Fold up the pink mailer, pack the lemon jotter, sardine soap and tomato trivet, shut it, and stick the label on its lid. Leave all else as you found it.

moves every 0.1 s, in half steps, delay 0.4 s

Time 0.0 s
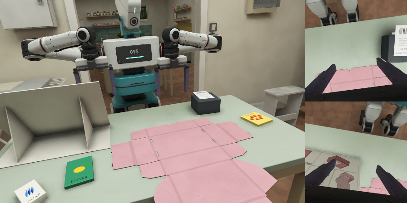C522 R432569446500600500597500525128e361514466 L519575458500600500597500525128e578524501

hold
R500496500 L500496500
R500484500e500484500 L500484500e500484500
R500468500e500468500 L500468500e500468500
R500456500e500458500 L500456500e500458500
R500450500e502456500 L500448500e498454500
R500456500e502460500 L500456500e498458500
R500466500e500466500 L500466500e500466500
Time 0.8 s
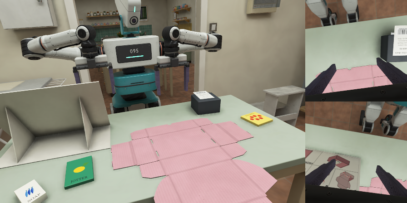C522 R432566446500600500597500525128e361512466 L519573458500600500597500525128e578523501

R500466500e500466500 L500468500e500468500
R500466500e500466500 L500466500e500466500
R500466500e500466500 L500466500e500466500
R500468500e500466500 L500468500e500466500
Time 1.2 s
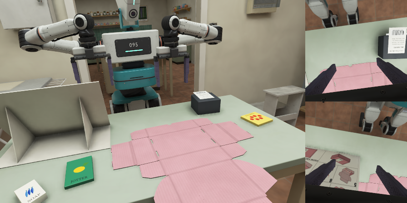C522 R432557446500600500597500525128e361503466 L519564458500600500597500525128e578513501

R500468500e500466500 L500468500e500466500
R500468500e500466500 L500468500e500466500
R500466500e500466500 L500466500e500466500
R500472500e498468500 L500472500e502470500
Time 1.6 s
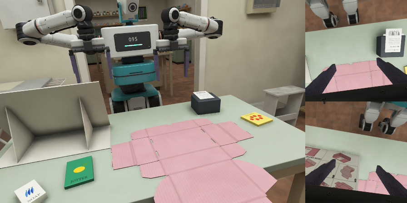C522 R432549446500600500597500525128e361496466 L519556458500600500597500525128e578506501

R500486500e498478500 L500486500e502480500
hold
hold
hold
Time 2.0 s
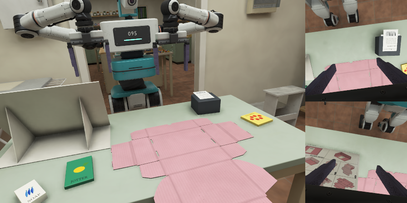C522 R432542446500600500597500525128e361488466 L519549458500600500597500525128e578499501

hold
R522532496500504498460 L518530500500498502460
R545566492500508496460 L538562500499496506460
R555580489500510496460 L548574501497496506460
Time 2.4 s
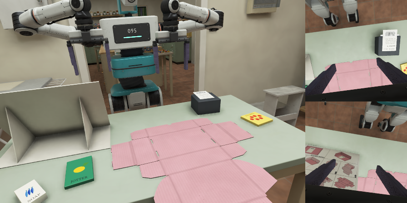C522 R432541446500600500597500525128e361485466 L519548458500600500597500525128e578496501

R557578489500510496500 L546572500497496506466
R555578491501510494475 L542572502497494506500
R553578491501510494500e535524475 L540568502497496506500
R553578491499510494500 L526542501500498504500
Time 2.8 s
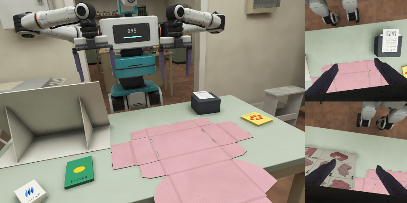C522 R439550445502600500598498521116e364488463 L524556458497600500596503527103e582500504

R551572491499510494500
R531544495 L500500500
R510514497
hold
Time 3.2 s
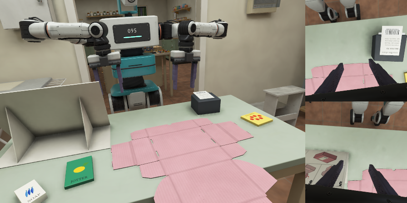C522 R450567443505600501599495513080e372494457 L533571459493600498595507530080e589508513

hold
B500500501
B500500508
B500500521
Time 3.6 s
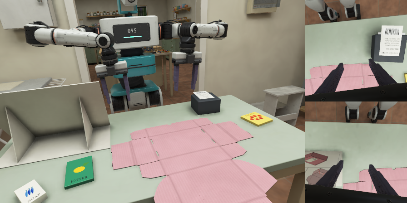C522 R456575443507600501599493510080e378498454 L533571458493600498595507530080e590509514

L502500500 B500500537
B500500550
R502500500 B500500560
R502500500 L502500502 B500500567
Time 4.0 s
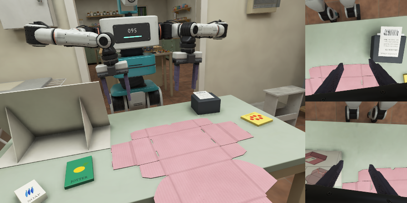C522 R458575442507600501599493512080e379498453 L535571460493600498595507531080e590509515

B500500571
B500500570
B500500566
B500500559
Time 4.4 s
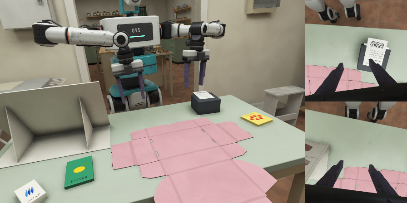C522 R476575443507600502596493527080e394498442 L549571472494600497588507546080e594509534

B500500548
L498500498 B500500535
B500500520
R498500500 B501500505
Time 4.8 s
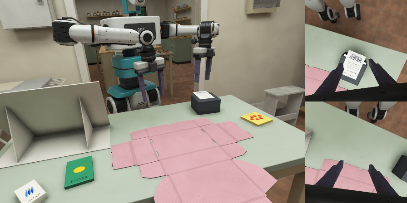C522 R496575448506600503589493545080e419498430 L563571490494600495578507562080e595509563

B506500488
R498500498 B514500471
L500500496 B522499457
R498502496 L501502494 B529498445
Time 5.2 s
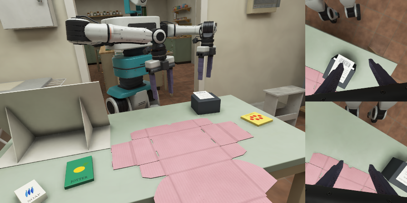C522 R508575452506600504584493555080e433498426 L569571502495600495571508570080e593509577

L498500496 B533498437
B534498432
B534498432
R500500502500502500500 B532498437
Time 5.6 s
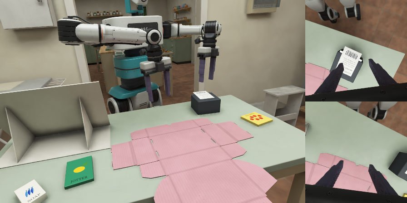C522 R502575443506600503589493546080e426498424 L568571486494600495577507563080e598509563

B527499446
B521499457
R500498502 B514499472
B506500488
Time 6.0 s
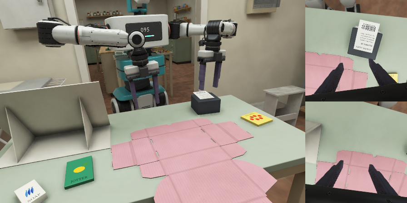C522 R487575425507600502596493527080e410498422 L561571453493600497589507546080e606509523

R502498500500498500500 L502500502
hold
hold
hold
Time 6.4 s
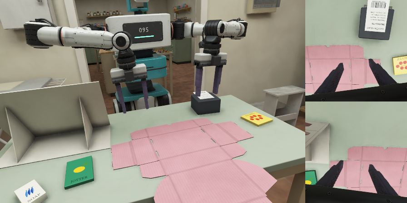C522 R477575416507600501599493515080e399498423 L554571436493600498593507536080e606509496

L500500500
hold
hold
hold
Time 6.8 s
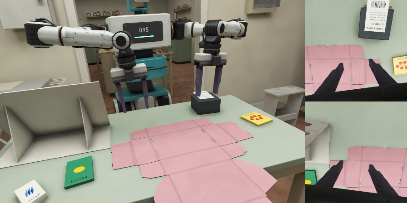C522 R478575416507600501598493516080e399498423 L554571437493600498593507536080e607509496

Re502492500
Re504468502
Re512454503
Re512448505
Re511448507
Re517450508
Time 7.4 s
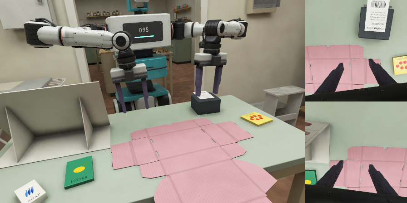C522 R478575416507600501598493516080e399497423 L554571437493600498593507536080e607509496

Re515460508
hold
hold
hold
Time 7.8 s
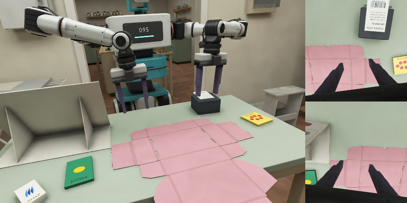C522 R478575416507600501598493516080e401487424 L554571437493600498593507536080e607509496

R500536498 L500542498
R498572496 L499582494
R499588494500502500500 L499600492
R499586494e521536486 L501596492
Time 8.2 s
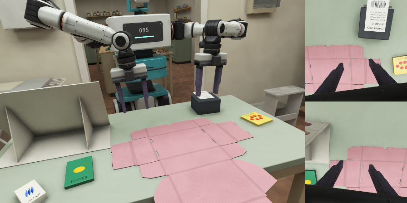C522 R478575416507600501598493516080e403482425 L554571437493600498593507536080e607509496

R498586498 L500596496498502500500
R500580498 L500592496
R500560498 L500568498
R500536498 L500538498
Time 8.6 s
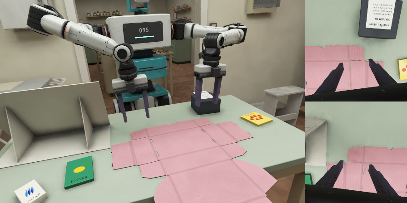C522 R478588415507600501599493515080e405488422 L554586436493600498593507536080e606515495

R500520500 L500520500
R500512502e496514500 L500512500
R500512502e496514500 L500512500500500500500
Re496510500
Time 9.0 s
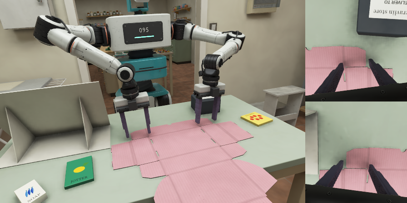C522 R477604415507600501599493515080e410496420 L554604435493600498593507535080e604523495

hold
hold
R508506497 L493506493
R517502496 L487502487
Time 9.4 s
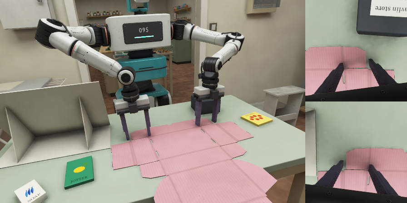C522 R477606415506600500599494515080e410498420 L554606435494600497594506535079e603524494

R519502494 L485502485
R514502497502500496500 L489502489500500504500
R510500497510500497500 L491500493507502507500
R506500499518500500500 L492500495515504511500
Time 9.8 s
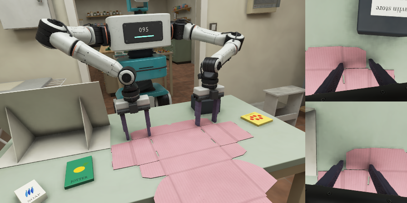C522 R477606415505600501599495515081e411499420 L554606435495600498594505535081e602524494

R506498499524498500500 L492498495521504512500
R506498499526496501500 L492498495523502512500
R506496501526498501500 L492496495523502512500
R506494503524496498500 L492494497521504514500
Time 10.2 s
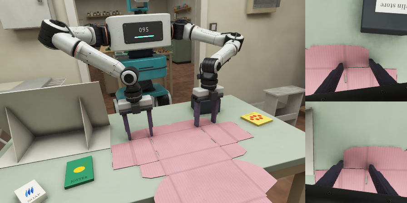C522 R480606414505600504599495514081e413500419 L553606433494600501593505536081e601524491

R507490507517486492500 L490490501510514517500
R507488511508478483500 L487488505498522520500
R507484511502482476500 L489484505490520521500
R507482507498490476500 L490482503486510521500
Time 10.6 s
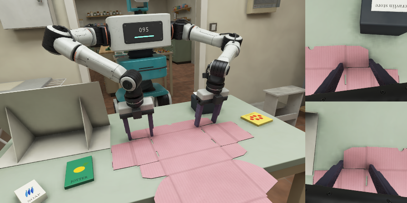C522 R480606414502597523599495514081e415505419 L552606433488597519593505535081e596525485

R512478503494500477500 L486478499484500517500
R516474504494508479500 L482474494485492515500
R522466504498506482500 L478468494489494515500
R527462507502502482500 L473464493494498518500
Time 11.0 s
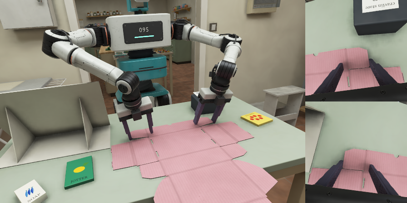C522 R480604415505595531596487525081e412507419 L552604434480595525596514525081e596526485

R533462507504500484500 L467464493496500516500
R529468509503500490477 L469468493497500510477
R522484506499502494500e504488498 L477482492496498504500e500496498
R516500502494502495460 L485500492494498501460e502496500
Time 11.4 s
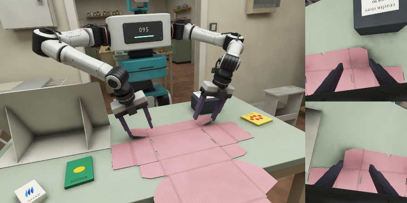C522 R481599416520594527593473524082e403505421 L551599434470594514593526524082e601525492

R524506504496502498460 L479506492496498502460
R535504507498502500471 L467506491498498500480
R545508510 L455510490
R549514513 L451514489
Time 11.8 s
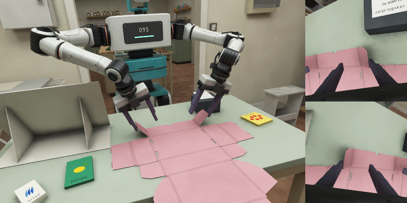C522 R487593417527592527591466523080e402504421 L545592432463592511591533523077e602524492

R543522510 L457520490
R533526507 L465524491
R524524504 L476526494
R514522505 L486524497
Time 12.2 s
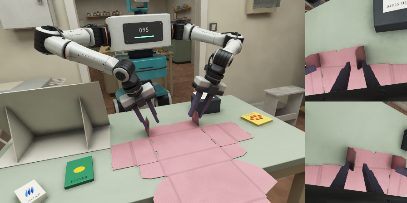C522 R494594419528593525591466523040e407504420 L538594430464593508591534524035e599524489

R508520503 L492520497
R504518500 L496516500
R502514500 L498514500
L500506500
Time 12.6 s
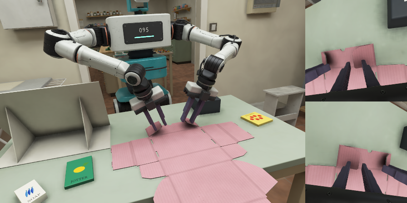C522 R501598420528593525591466523035e415507419 L531598428464593509591534524035e595527485

R500480500 L500482500
R500452500500500502500 L500452500500500498500
R500426500497504514500e516440498 L500424500503496488500e504482498
R499422494496506524540e538428500 L505420494506494476540e485448466
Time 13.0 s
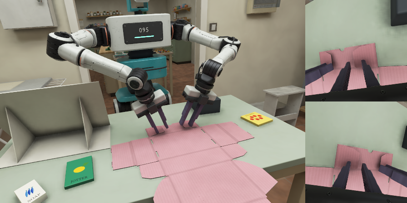C522 R503602421528593525591466523035e416509419 L529602428463593508591534524035e594529484

R490458461492502519540 L529460471504498478540e480444460
R477504423491498511540 L554504443497502486540e482474474
R473526407489494507540 L565526432495506489533e481502484
R473528407489494505520 L569526428493506489500e478502482
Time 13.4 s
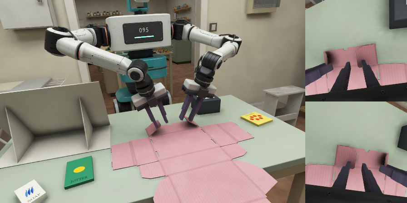C522 R502593421525594524593470522035e417503419 L529593428467594508592530525035e594526484

R473526407487494505500 L569526430491506489500
R473528407487494505500 L567528430491506489500
R473528405487494507500 L569528428491506489500
R473530407487494507500 L569530428491506489500
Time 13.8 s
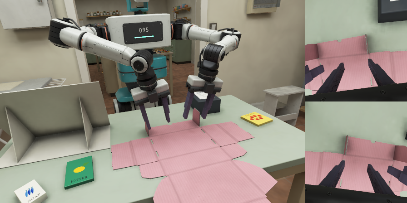C522 R499590407514597517595482524075e422499419 L539590418479597509595518524075e590519477

R476534413487494505500 L565536434491506489500
R479538424487494505500 L556540443491506489500
R487526452 L534526463493504493500
hold
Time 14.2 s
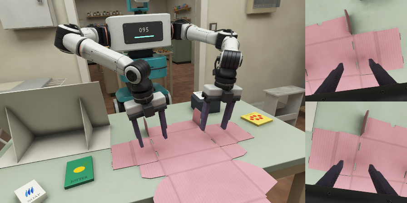C522 R493596387510599510595487530080e427504418 L554596402486599504597512519080e583520471

R500498498496500500500
hold
hold
R504514500 L496516496
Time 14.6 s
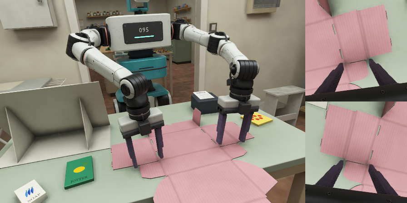C522 R488603371506600504594493535080e434511419 L565603391492600500599508515080e572521465

R506524499500502500500 L493526493500502500500
R508522501 L489520493
R508508501 L490506495
R510504503 L490504495
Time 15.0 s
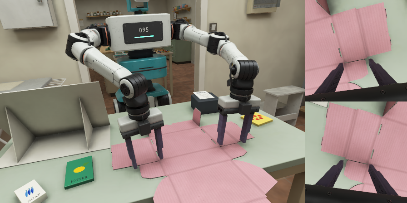C522 R488603371506600502593493535080e433511419 L565603391493600499599507515080e572521465

R510502503 L492504497498500500500
R508502501492500495500 L492502497490500499500
R506500501483500492500 L494500497482500498500
R506498501477500490500 L494498497476500500500
